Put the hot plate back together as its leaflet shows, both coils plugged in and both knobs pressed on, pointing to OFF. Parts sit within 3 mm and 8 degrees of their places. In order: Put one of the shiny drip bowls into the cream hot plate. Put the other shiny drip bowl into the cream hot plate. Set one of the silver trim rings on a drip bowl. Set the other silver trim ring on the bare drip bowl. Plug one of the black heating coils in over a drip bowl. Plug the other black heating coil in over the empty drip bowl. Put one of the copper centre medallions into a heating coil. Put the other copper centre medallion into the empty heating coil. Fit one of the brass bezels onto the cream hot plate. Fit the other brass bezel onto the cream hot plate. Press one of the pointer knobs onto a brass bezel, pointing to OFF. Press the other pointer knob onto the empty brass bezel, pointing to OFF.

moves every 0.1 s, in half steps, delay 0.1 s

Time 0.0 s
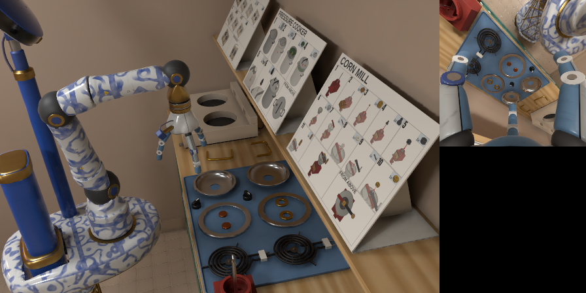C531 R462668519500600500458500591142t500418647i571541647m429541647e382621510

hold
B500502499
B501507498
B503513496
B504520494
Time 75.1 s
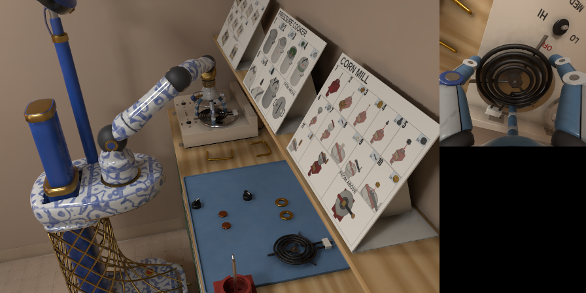C531 R472731705500600499485501599130t500434649i563538647m431540646e448654629

Rt499542496
R501498502t499542497i420467476
Rt499542497
Rt499542497m589460475
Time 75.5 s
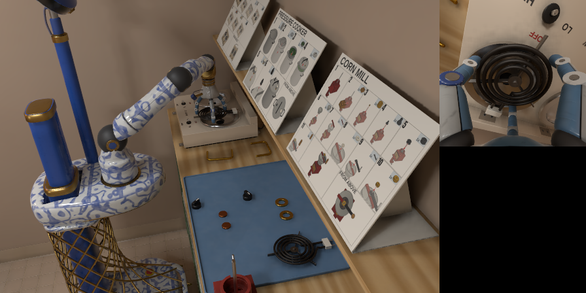C531 R472732710500600500485500599130t500434649i563538647m431540646e448656634

Rt499542497i421466476
R499498498t499541497
R506502498t499541496m589460474
R521508498498498501500t498541496
R528510498t498541496
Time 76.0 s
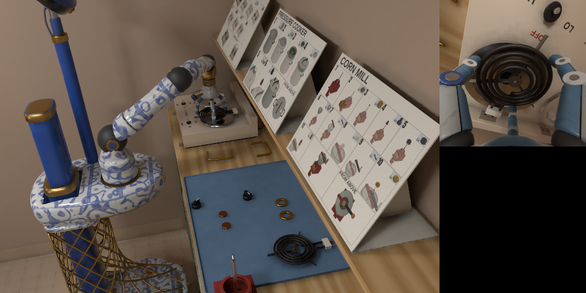C531 R473732710500600500485500599130t500434649i563538647m431540646e448656634

R526506499498498501500t498541497
R520498501t498541497m590460474
R517498503t498541497
R517498503t498541497
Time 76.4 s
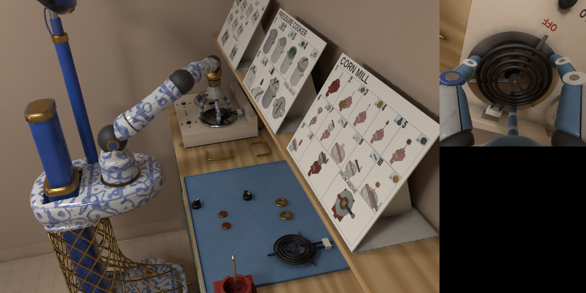C531 R478734710499600499484501599130t500434649i563538647m431540646e450659636

R517498503t498541497
R517498503t498541497
R515498504t498541497
R517498503t498541497m590459473
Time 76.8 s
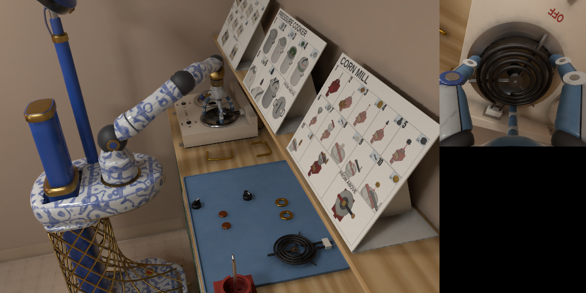C531 R481734710499600498484501599131t500434649i564538647m432540646e450661637

R522498504t498541497i420466477m590459472
R523498506t500554491i424456477m577454480
hold
hold
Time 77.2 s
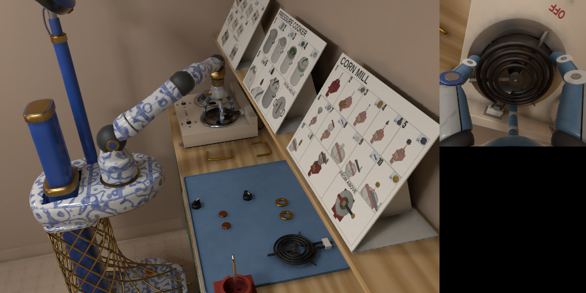C531 R482734711499600498486502599130t500432648i567535646m435539646e450662639

hold
R511498502
R504498499
R499498498
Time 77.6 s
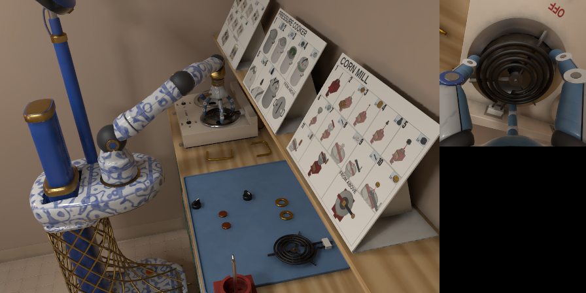C531 R482734711499600498487502599130t500432648i569532646m434537646e450662639

R494498499
R494498499
hold
Rt500553492i423462478m578458480
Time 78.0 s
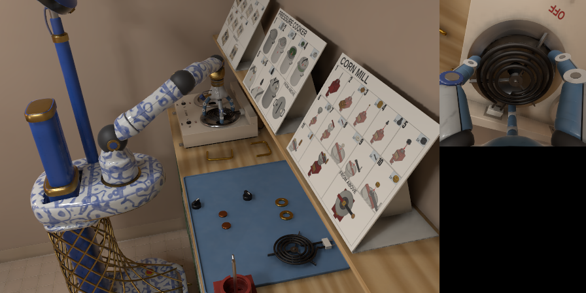C531 R482734711499600498486501599129t500434649i567532646m432537646e450661638

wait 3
R500498500t500541497i440469491m563467494
Rt500514501i479489503m522488504
Rt500499500i500501500m500501500
Rt500499500i501501500m499501500
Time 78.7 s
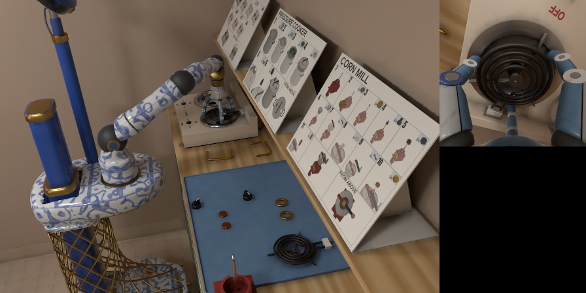C531 R481734711499600499485501599130t500433649i567531647m431537646e450661638

Rt500499500i501501500
Rt500499501i501501501m500501501
Rt500493500i504503501m498502501
Rt500488499i503506501m499502502
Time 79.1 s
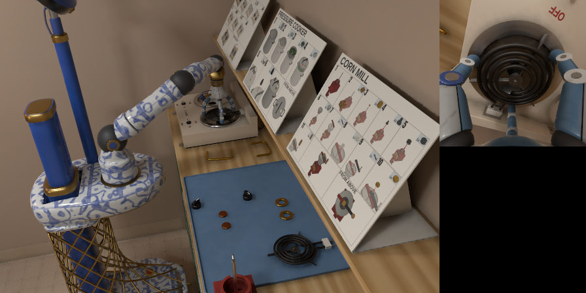C531 R481734711499600499484501599136t500430649i570533646m428539645e450661638

Rt500490498i501505500m501501501
Ri499504500
Ri498502500m502500500
hold
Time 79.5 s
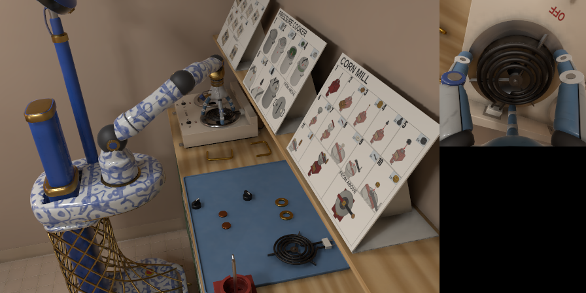C531 R481734711499600499484501599142t500419647i572539647m428541646e450661637

Rm502500501
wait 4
R498500501
Rm502500501
hold
Rm503500501
hold
R499498498
R499490498
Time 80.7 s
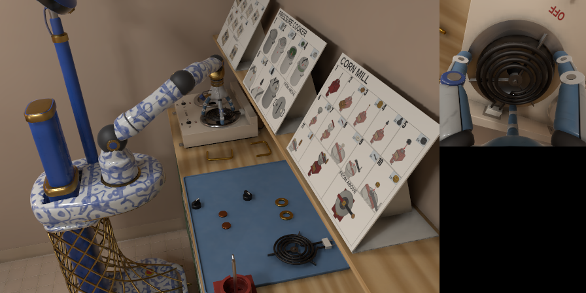C531 R481734711499600499484501599142t500418647i571540647m429542647e450661638

R499480498
R498470501m503499501e495494496
R498462501502500499500e497492495
R500464500m500499500
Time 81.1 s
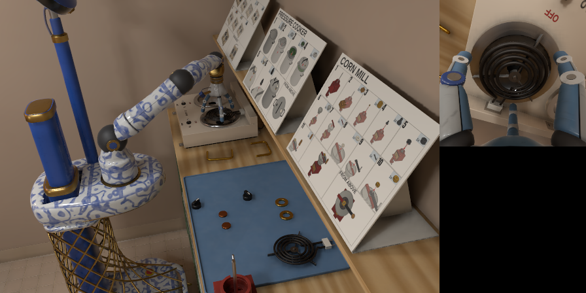C531 R481729711499600499484501599142t500418647i571540647m431541647e450660637

R502470499502500499500
R502484499m498500500
Rm499500500
hold
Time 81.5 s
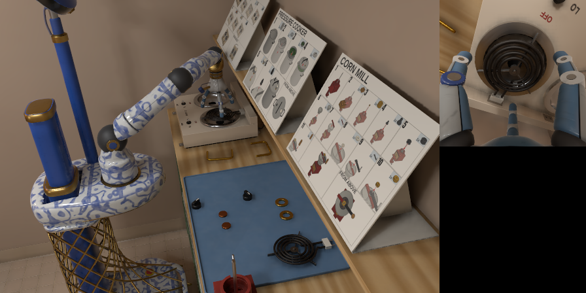C531 R481724711500600500484500599142t500418647i571540647m429541647e449658637

hold
B500497500
B500488500
R499498498 B500475500
B500462500
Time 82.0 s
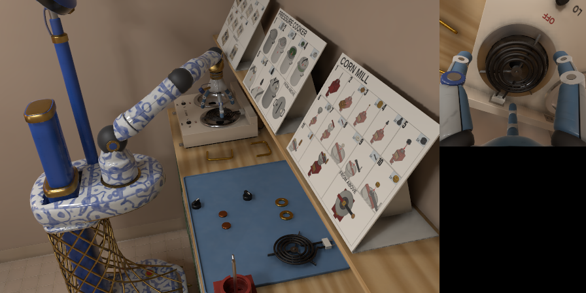C531 R482725708500600500484500599142t500418647i571540647m430541647e449658635

B500452500
B500445500
B500441500
B500442500
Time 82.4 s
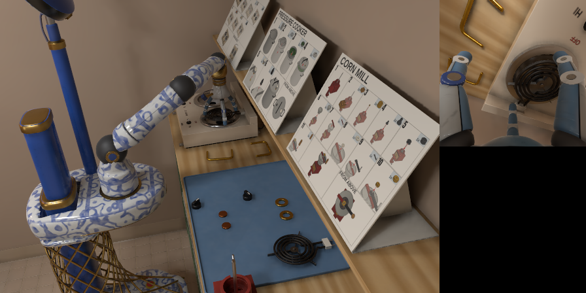C531 R485724688500600500484500599142t500418647i571540647m430541647e452658617

R500500500 B500445500
B501451500
B501459500
B500471500
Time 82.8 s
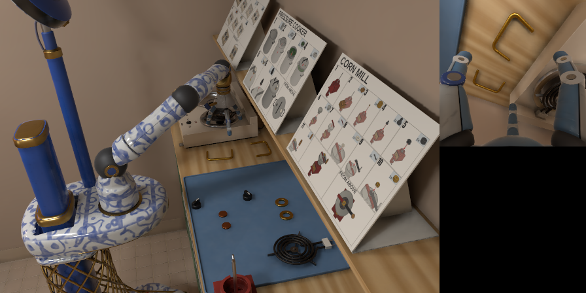C531 R490724666500600500484500599142t500418647i571540647m430541647e457658594

B499485500
hold
hold
hold
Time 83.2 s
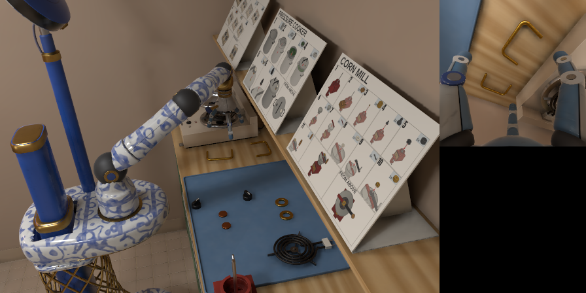C531 R490724660500600500484500599142t500418647i571540647m430541647e458658586

hold
hold
hold
R504502478
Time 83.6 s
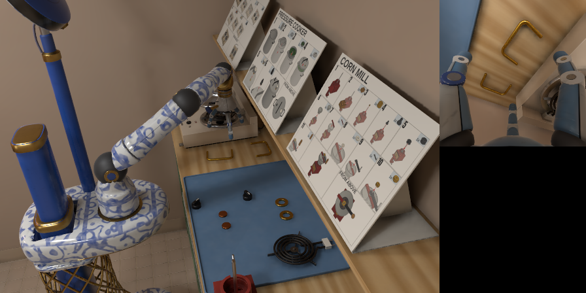C531 R490724660500600500484500599142t500418647i571540647m430541647e458658586

R510506454
R515510427
R517512408
R521514396e501478410
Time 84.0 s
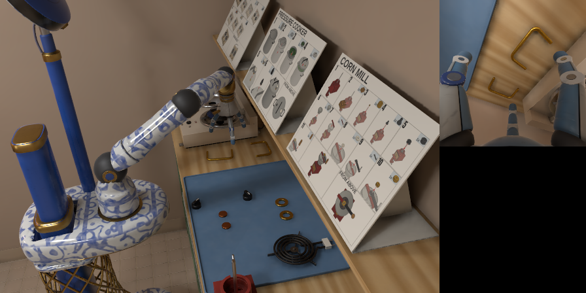C531 R493726649500600500484500599142t500418647i571540647m430541647e459655579

R523514392e500484411
R523516392e495486414
R523516392e488486419
R522516391e486490422
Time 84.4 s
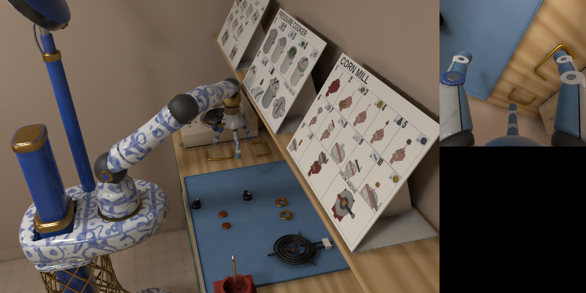C531 R497729627500600500484500599142t500418647i571540647m430541647e458651560

R522516391e484492424
R523516392e482496427
R523516392e480498431
R523516392e479502434
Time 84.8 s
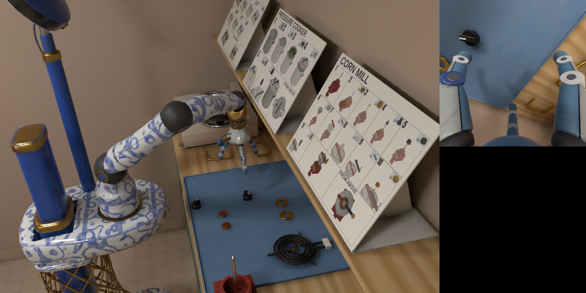C531 R502733601500600500484500599142t500418647i571540647m430541647e454649540

R523516392
R522518391
R523518392500500500500
R523516392e481514443
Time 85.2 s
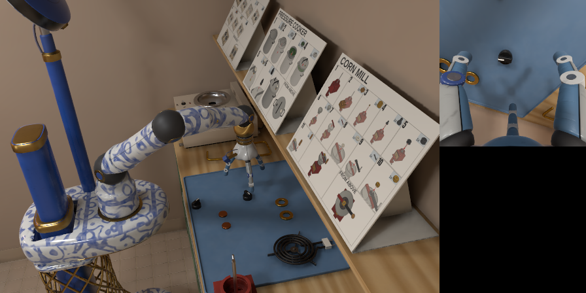C531 R506736582500600500484500599142t500418647i571540647m430541647e450650531

R525516391e482518445
R526516393e483518451
R527516394e485520457
R529516393e487524460
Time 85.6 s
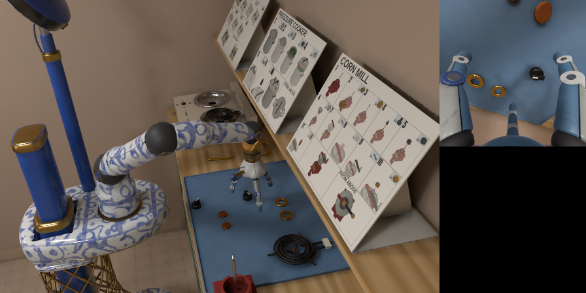C531 R512740556500600501484499599142t500418647i571540647m430541647e445654517

R529516393e490526463
R530514395e492528464
R530514395
R531516392499500498500
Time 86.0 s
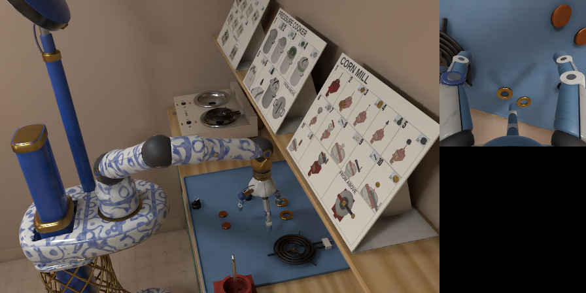C531 R517743537499600501484499599142t500418647i571540647m430541647e444659511

R532514394
R538512399
R545514406e524552493
R556514426
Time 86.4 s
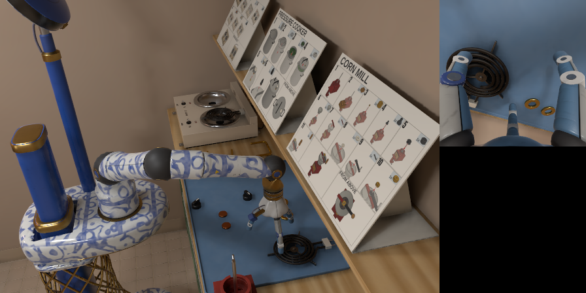C531 R524746515500600501484499599142t500418647i571540647m430541647e445666506

R559512445
R556508472
R547506490
R529504500
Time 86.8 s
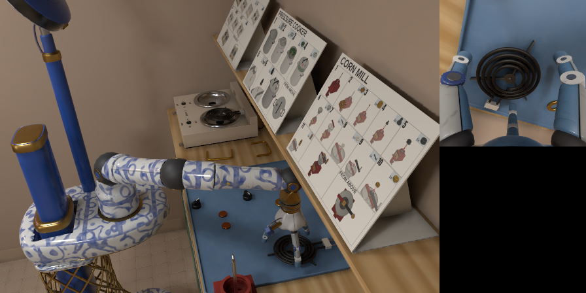C531 R535748504499600501484499599142t500418647i571540647m430541647e454678510

hold
hold
hold
R506508505500498500500
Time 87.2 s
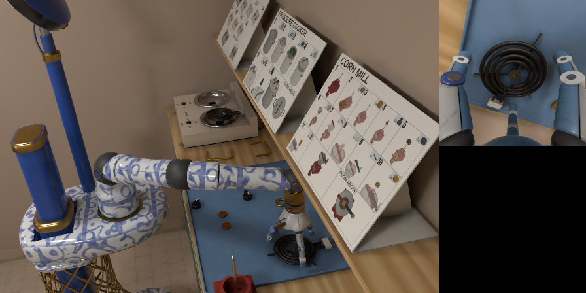C531 R538749504500600500484500599142t500418647i571540647m430541647e458680513

R509520506
R508528504500498500500
R503526501
R501516502
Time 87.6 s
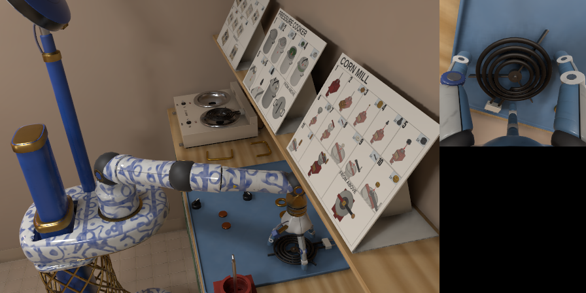C531 R539753505500600500482500598142t500418647i571541647m430541647e459683514

Rm499500499
hold
Rt500503500i497499500m502499499
Rt500509500i492496500m507496500
R500500500t500512500i490494500m511494500
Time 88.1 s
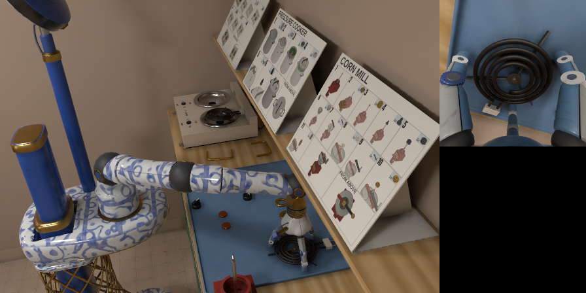C531 R539754505500600500482500598142t500418647i571541647m430540647e459684514

Rt500512500i502501500m505498500
Rt500505501i497500501m503500501
Rt500520504i466482504m530483504
Rt500541502i436463493m558466494
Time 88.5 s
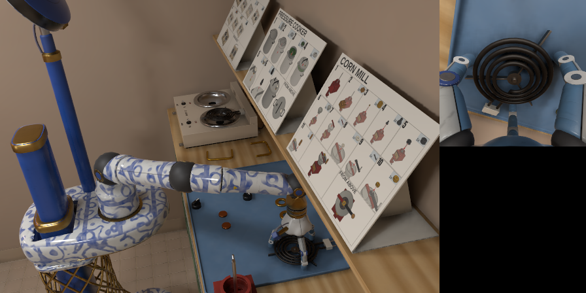C531 R539754505500600500482500598137t500426646i570540646m434538646e459683514

Rt500559494i421455476m576457477
Rt500560494i422457477m576461477
Ri422457476
Rt500558493m577465476
